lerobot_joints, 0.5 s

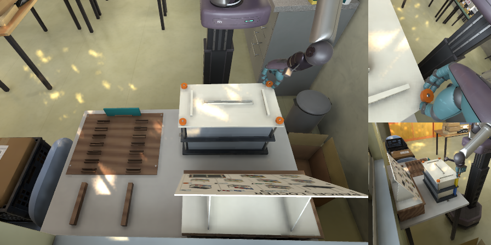R joints -70 67 -44 99 -142 -73 -34, 337 180 253, 0 -1 -100, -77 -64 1, 24, tips 15 26 125, 23 66 126, 6 64 126, -10 40 66, -22 39 59. Torso joints 925. Base. Camera 999 -123 917, -57 -6 -82, -3 100 -6
{"j1.pos": -69.7, "j2.pos": 67.2, "j3.pos": -44.3, "j4.pos": 98.8, "j5.pos": -142.1, "j6.pos": -73.3, "j7.pos": -33.6, "grip.pos": 25, "thumb_x.pos": 14.7, "thumb_y.pos": 25.5, "thumb_z.pos": 124.6, "index_x.pos": 23.4, "index_y.pos": 65.5, "index_z.pos": 125.7, "middle_x.pos": 6.2, "middle_y.pos": 64.2, "middle_z.pos": 126.0, "ring_x.pos": -9.8, "ring_y.pos": 39.9, "ring_z.pos": 65.8, "little_x.pos": -21.7, "little_y.pos": 39.3, "little_z.pos": 59.3, "t1.pos": 924.7, "forward.pos": 0.0, "left.pos": 0.0, "turn_left.pos": 0.0}

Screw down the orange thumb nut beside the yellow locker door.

{"j1.pos": -57.3, "j2.pos": 66.5, "j3.pos": -44.7, "j4.pos": 103.0, "j5.pos": -117.0, "j6.pos": -80.1, "j7.pos": -7.5, "grip.pos": 6, "thumb_x.pos": 16.3, "thumb_y.pos": 42.8, "thumb_z.pos": 119.5, "index_x.pos": 22.4, "index_y.pos": 54.1, "index_z.pos": 122.7, "middle_x.pos": 6.2, "middle_y.pos": 54.7, "middle_z.pos": 122.2, "ring_x.pos": -9.8, "ring_y.pos": 39.9, "ring_z.pos": 63.8, "little_x.pos": -20.7, "little_y.pos": 39.3, "little_z.pos": 57.3, "t1.pos": 925.4, "forward.pos": -0.1, "left.pos": -0.1, "turn_left.pos": 0.0}
